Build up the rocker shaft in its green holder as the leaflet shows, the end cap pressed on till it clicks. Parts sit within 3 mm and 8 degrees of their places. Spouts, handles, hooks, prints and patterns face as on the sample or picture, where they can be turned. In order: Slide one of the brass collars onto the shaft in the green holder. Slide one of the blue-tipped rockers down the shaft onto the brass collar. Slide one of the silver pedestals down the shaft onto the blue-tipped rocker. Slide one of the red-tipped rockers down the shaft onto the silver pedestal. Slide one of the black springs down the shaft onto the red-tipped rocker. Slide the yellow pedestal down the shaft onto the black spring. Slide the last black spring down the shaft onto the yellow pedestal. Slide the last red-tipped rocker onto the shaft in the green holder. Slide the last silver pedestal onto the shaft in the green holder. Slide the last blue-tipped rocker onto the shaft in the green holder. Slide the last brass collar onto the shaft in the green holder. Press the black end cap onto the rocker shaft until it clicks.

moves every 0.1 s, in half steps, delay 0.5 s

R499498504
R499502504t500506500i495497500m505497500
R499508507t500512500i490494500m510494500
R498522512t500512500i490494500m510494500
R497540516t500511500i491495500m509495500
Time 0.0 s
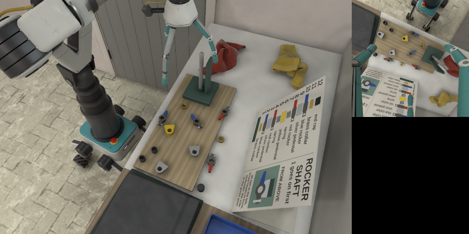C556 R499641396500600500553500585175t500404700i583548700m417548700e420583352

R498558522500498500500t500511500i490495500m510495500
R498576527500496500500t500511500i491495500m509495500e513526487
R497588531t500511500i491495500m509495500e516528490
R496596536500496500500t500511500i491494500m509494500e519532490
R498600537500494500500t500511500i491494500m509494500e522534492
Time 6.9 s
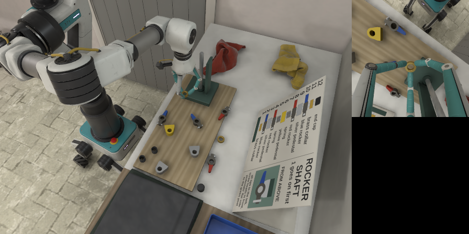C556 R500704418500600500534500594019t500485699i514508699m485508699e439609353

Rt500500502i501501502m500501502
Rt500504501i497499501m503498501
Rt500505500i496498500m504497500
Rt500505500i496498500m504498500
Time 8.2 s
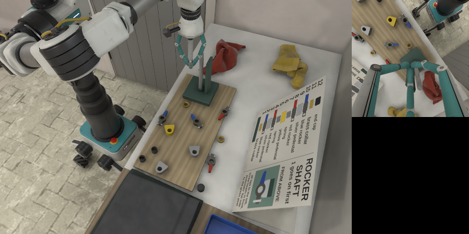C556 R506673423499600500506500600008t500489699i509505699m492505699e439597361

R486646504498538499500
R491638508498534499500
R494614508500524500500e523552504
R495586506500516500500
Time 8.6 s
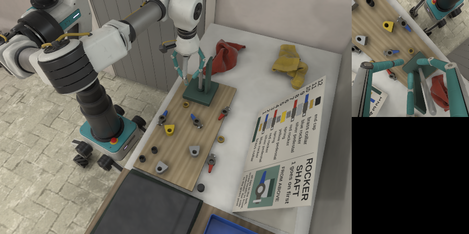C556 R502688419499600500520500598037t500475699i522513699m479512700e437601356

R496554505
R499528504
hold
hold
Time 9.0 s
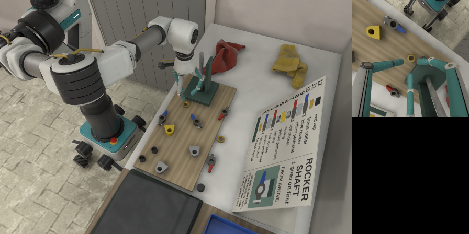C556 R500710418500600500539501592037t500475699i522513699m479512700e440610354

hold
hold
R500510503
R500520503
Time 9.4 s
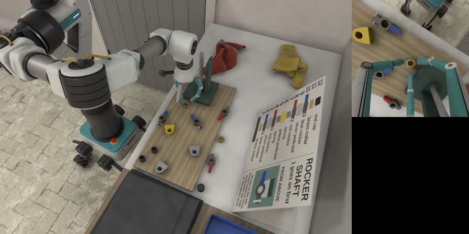C556 R500719419499600500543500590037t500475699i522513699m479512700e442615355

R500530503
R500530503
R499524502
R499518502
hold
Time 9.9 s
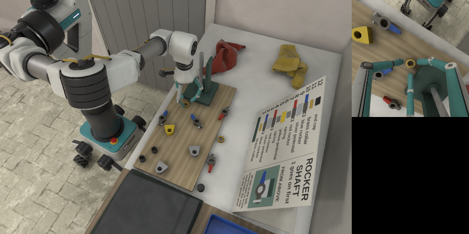C556 R500720419500600500543500590037t500475699i522513699m479512700e443615355

R497506503
hold
Rt500503500i498499500m503498500
Rt500505500i496497500m505497500
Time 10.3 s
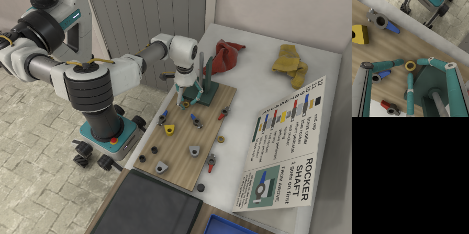C556 R500725419500600500543500590037t500475699i522513699m479512700e444618355

Rt500505500
Rt500505500i496498500m505498500
Rt500505500i496498500m505498500
Rt500505500i496498500m505498500
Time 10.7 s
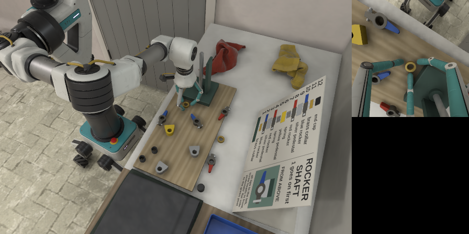C556 R500726419500600500543500590037t500475699i522513699m478512700e444619355

Rt500501499i498499499m502499499
Rt500505498i493496497m507495497
Rt500509496i488493495m513492495
Rt500511497i486492495m515491495
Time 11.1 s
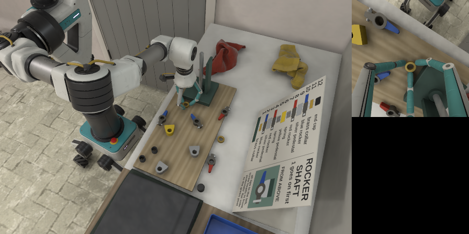C556 R500726419500600500543500590026t500481700i517510699m483510700e444619355

hold
Rm514492495
Rt500510497
hold
hold
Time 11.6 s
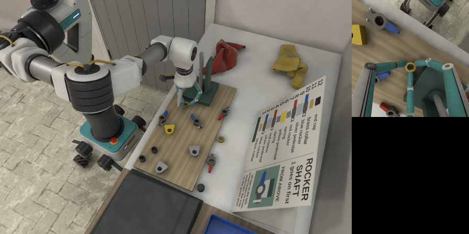C556 R500726419500600500543500590023t500483699i516509699m484509699e444619355

R500482503
R500462503500498500500
R500426503500496500500e485462496
R500392503500490500500
R503364503500482500500e473430498
R506348505500472500500
R511340509500466500500
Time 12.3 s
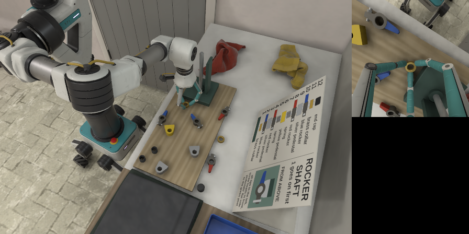C556 R500726419500600500543500590022t500484699i515509699m484509699e444619355

R514338514500462500500e481440513
R519340521500460500500e489442525
R525342529500460500500e501446540
R535352542499458502500e515458554
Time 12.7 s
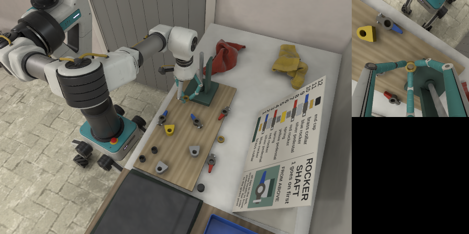C556 R500713419500600500540500592022t500484699i515509699m484509699e441612354

R544366553499458502500e526468566
R553400565499462502500e538480579
R557432572500470500500e541490582
R551464566
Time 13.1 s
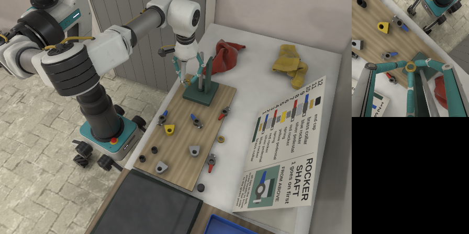C556 R502689420500600500522500598022t500484699i515509699m484509699e438602356

R543484554500490500500
R527494533
R514498517
hold
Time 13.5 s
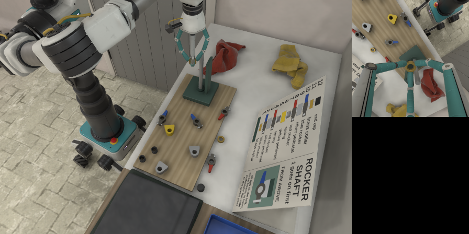C556 R509668427500600500501500600022t500484699i515509699m484509699e441596365

hold
hold
R499510504
R498520506
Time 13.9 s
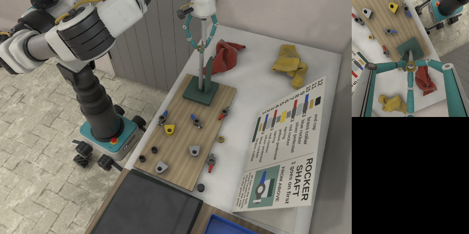C556 R516664435499600500492500600022t500484699i515509699m484509699e446596376

R496526505
R497528503
R499526502
R500528503
R500536503
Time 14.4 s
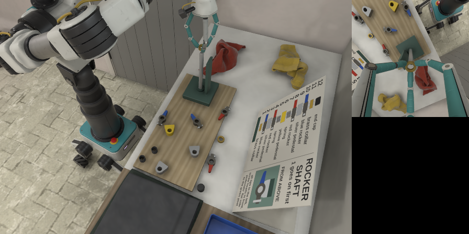C556 R516664436500600500492500600022t500484699i515509699m484509699e447596376

R497548503500500497500e506518492
R496566505495500488500e498514483
R493584505490500478500e495510481
R491596508484500469500e494506482
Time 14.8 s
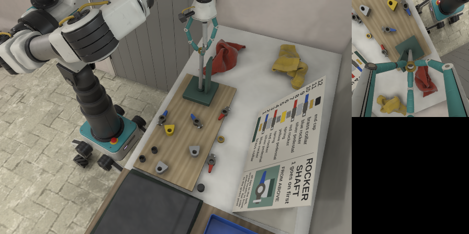C556 R516668436500600500492500600022t500484699i515509699m484509699e447598375

R488604508482500462500
R488606508481500461500
R488606508482498462500
R491608508488498471500
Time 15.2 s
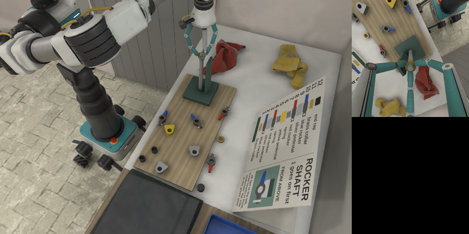C556 R516675436501600500492500600022t500484699i516509699m485509699e448600374

R495610506e520538507
R496612505498500490500
R499608504498500496500i488492497
R499588504
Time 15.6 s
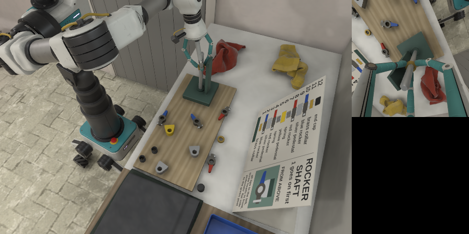C556 R516690436518598491494511599022t500484699i516509699m485509699e447601372

R500564503
R500538503
R500522503t500508498i492495498m511495497
Rt500503499i497498499m504498499
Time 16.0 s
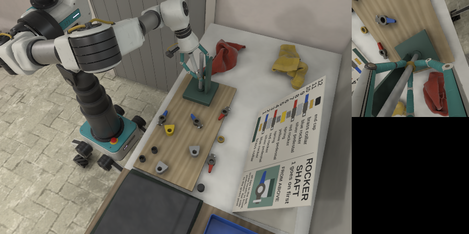C556 R516705436530594486495517598022t500483699i515509698m484508699e449605373

Rt500499500i501500500m499500500
Rt500499500i501501501m499501500
Rt500499500i502502501m499501500
Rt500498500i503502501m498502500
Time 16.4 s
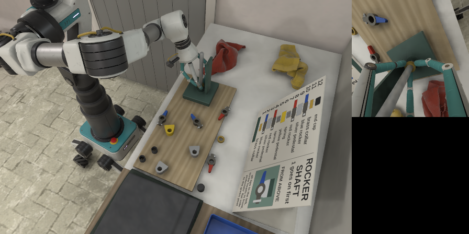C556 R516716436531594485495517598022t500482699i515508698m484508699e452611374

Rt500495500i507504502m496503500
Rt500495500i509506502
Rt500497500i510507503m498502500
Ri511508503
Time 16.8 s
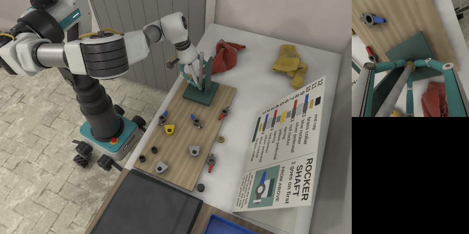C556 R516717436531594485495517598025t500480699i515508697m482508700e452612374

Ri512509504
R499504502i513509504
Ri514510505
Ri515510505
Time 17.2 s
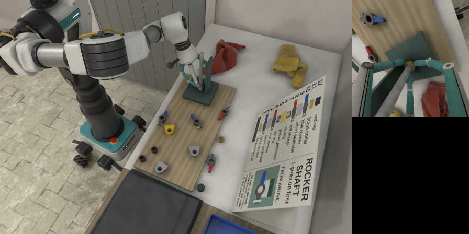C556 R516717437531594485495517598031t500475699i516508697m479511700e452612374

Ri516511505
Ri516511505
Ri517512505
R497506503i518512505m499501500
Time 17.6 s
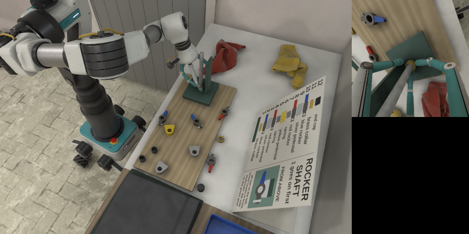C556 R516717436531594485495517598034t500475700i518510697m478512700e452612374

R493498505i519513505
R486490507i520513505
R466484519i517511504
R447480526i504502501e493478502
R430484530i498498499e493476505
